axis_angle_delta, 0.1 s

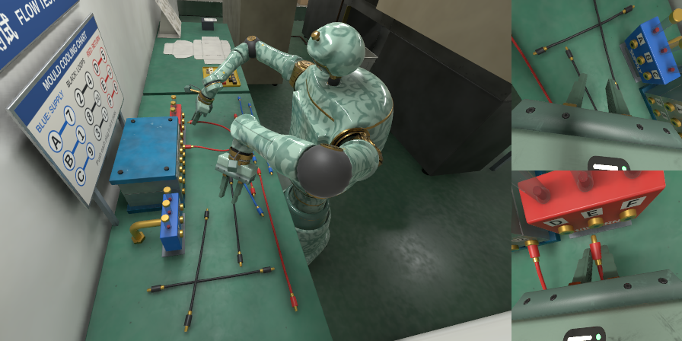R 550 -313 97, 47 0 -88, 1 -100 0, 16. L 446 227 206, 29 36 -89, 78 -62 0, 34. Base. Camera 493 646 790, -19 -65 -74, -98 19 9

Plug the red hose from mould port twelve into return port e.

right position: 0.4 0.0 -0.1; rotation: 0.36 -0.87 0.33 0.3; gripper: 0.0
left position: 0.0 0.0 0.0
